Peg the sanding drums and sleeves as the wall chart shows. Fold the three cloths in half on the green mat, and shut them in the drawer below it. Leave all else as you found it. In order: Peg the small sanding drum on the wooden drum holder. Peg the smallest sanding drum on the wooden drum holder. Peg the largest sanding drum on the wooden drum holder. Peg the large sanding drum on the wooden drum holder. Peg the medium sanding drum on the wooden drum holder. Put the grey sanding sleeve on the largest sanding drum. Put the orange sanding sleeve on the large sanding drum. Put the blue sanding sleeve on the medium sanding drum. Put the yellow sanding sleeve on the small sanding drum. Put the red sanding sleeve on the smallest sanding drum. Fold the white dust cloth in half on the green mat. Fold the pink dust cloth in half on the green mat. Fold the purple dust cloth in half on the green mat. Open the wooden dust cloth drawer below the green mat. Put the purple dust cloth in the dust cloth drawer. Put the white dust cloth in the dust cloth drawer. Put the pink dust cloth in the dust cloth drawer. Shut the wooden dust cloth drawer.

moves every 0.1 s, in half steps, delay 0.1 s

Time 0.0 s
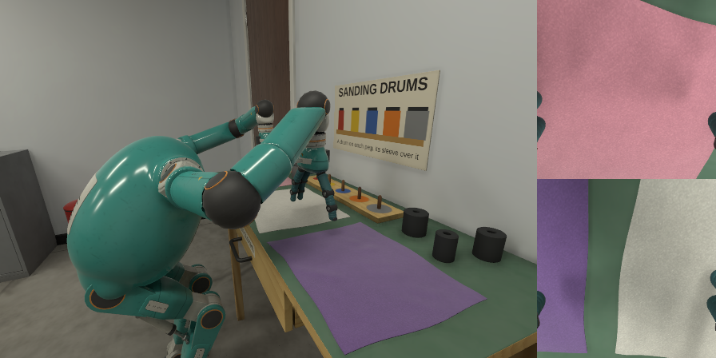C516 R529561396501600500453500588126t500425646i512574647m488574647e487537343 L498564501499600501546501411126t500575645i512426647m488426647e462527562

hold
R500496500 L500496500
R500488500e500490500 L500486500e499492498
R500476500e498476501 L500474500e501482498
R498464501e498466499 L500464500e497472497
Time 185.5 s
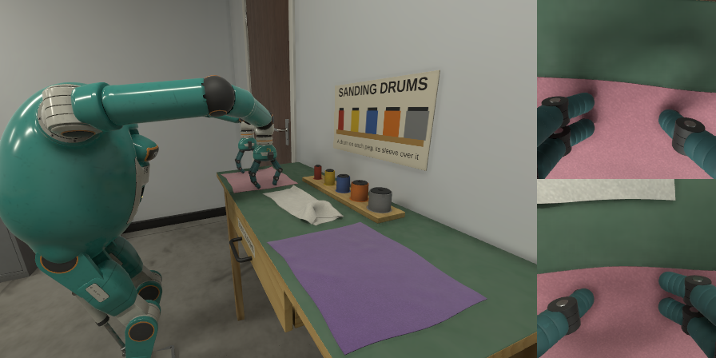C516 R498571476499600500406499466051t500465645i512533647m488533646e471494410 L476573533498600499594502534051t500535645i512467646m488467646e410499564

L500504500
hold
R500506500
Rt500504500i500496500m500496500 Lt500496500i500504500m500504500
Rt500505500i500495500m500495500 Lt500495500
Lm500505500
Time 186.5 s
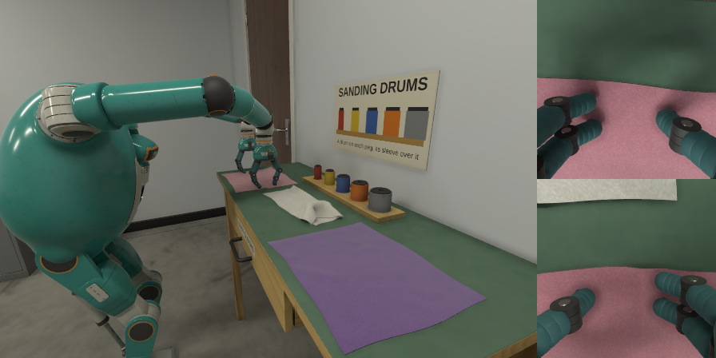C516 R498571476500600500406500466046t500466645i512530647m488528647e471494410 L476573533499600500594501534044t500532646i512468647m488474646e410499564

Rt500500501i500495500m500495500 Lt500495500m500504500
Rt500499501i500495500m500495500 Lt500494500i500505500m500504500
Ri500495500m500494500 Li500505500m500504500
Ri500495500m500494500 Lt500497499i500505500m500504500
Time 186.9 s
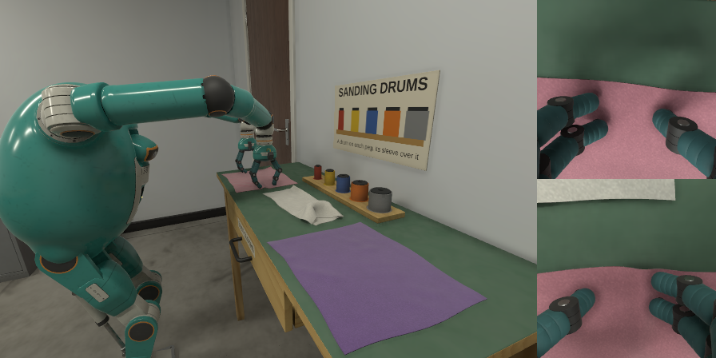C516 R498571476499600500406499466042t500466645i512527647m488525647e471494410 L476573533499600500594501534038t500529646i512471647m488478646e410499564

Ri500494500m500494500 Lt500499499i500505500m500504500
Rm500493500 Li500505500m500504500
Ri500494500m500498500 Li500505500m500504500
Ri500494500m500498499 Li500505500m500504500
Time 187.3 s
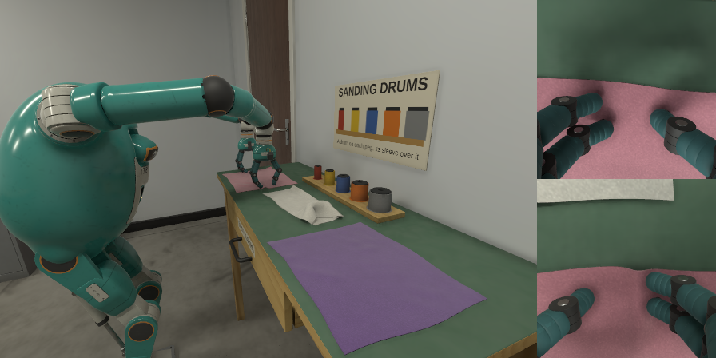C516 R498571476499600500406499466041t500465646i512523647m488524648e471494409 L476573533498600500594502534033t500528645i512473647m488483646e410499564

Ri500494500 Li500501500m500504500
Ri500496499 Lm500504500
Rt500504499i500495498m500496499 Lm500504500
Rt500508499i500493498m500494499 Lm500504500
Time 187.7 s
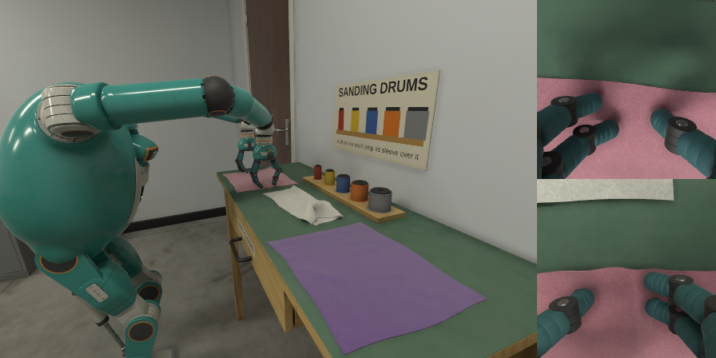C516 R498571476499600500406499466039t500465646i512522647m488522647e471494410 L476573533498600500594502534031t500528645i512473647m488487646e410499564

Rt500509498i500492497m500493498 Li500501500m500504500
Li500501500m500505500
Rt500507499i500495499m500495499 Li500501500m500505500
Lm500505500
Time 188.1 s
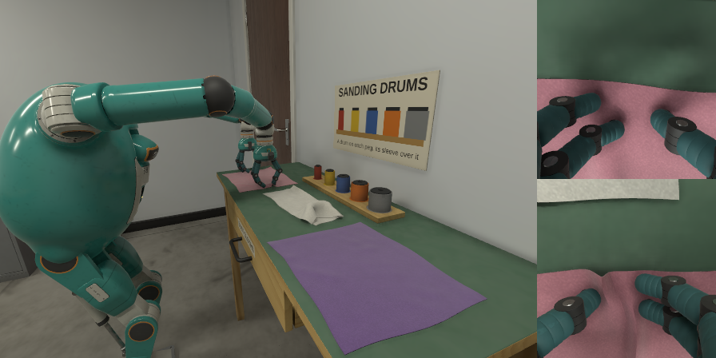C516 R498571476500600500406500466026t500472644i512514645m488517645e471495410 L476573533498600500594502534029t500528645i512472647m488492647e410499564

Rt500505500m500497500 Lm500505500
Rt500505499i500497500m500496499 Lm500505500
Rt500505499 Lm500501499
Rt500505499i500497500m500496499 Lt500496499i500503499m500504498
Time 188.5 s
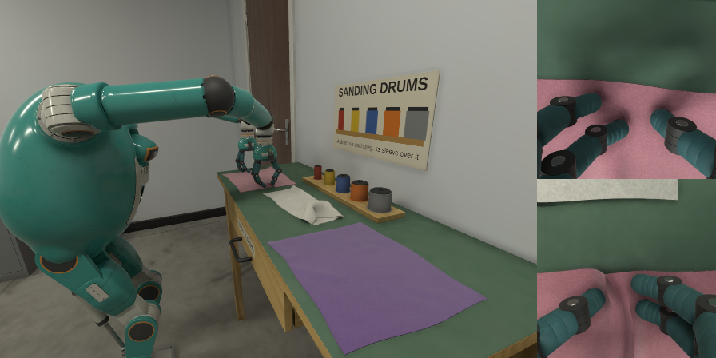C516 R498571476500600500406500466020t500475644i512511645m488514645e471495410 L476573533498600500594502534027t500528645i512472647m488495647e410499564

Lt500493499i500506499m500506497
Ri500498500m500497500 Lt500492499
Rt500504500i500498500m500497500 Li500507499
Ri500498500 Lt500496499i500508499m500503499
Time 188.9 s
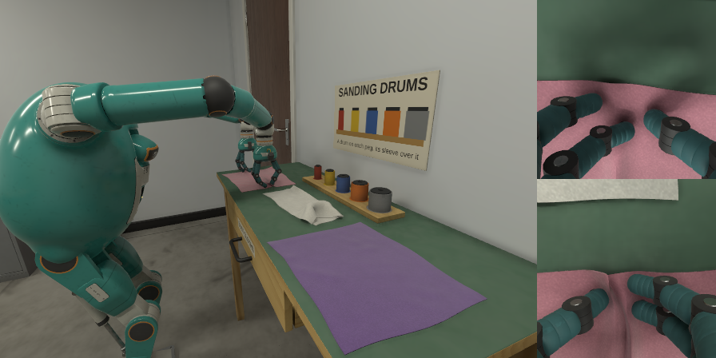C516 R498571476500600500406500466015t500478644i512509645m488511645e471495410 L476573533498600500594502534018t500521644i512473646m488500645e410499564

Rt500504500i500498500m500497500 Lt500497499m500504499
Rt500504499i500497500m500497500 Lt500497499i500506499
Rm500497500 Lt500499502i500504501m500498503
Rt500504500i500497500m500497500
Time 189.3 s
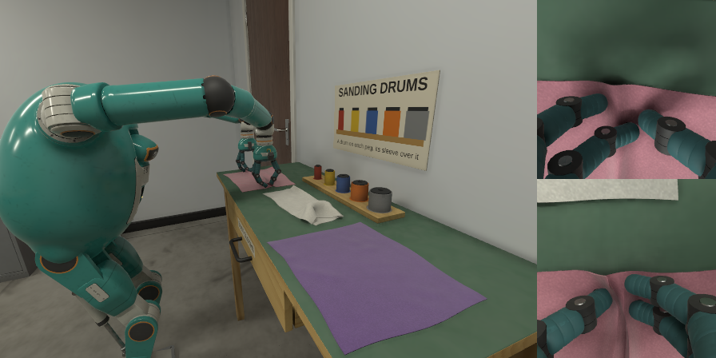C516 R498571476500600500406500466009t500481644i512506645m488509645e471495410 L476573533498600500594502534010t500518643i512478646m488504644e410499564

Rt500503500m500497500 Lt500499502i500504501m500497502
Ri500497500m500497500 Lt500496501i500505500
Rt500503499i500497499m500496499 Lt500495500i500506499
R502500499t500504499i500497499 L502502501t500495500i500501500
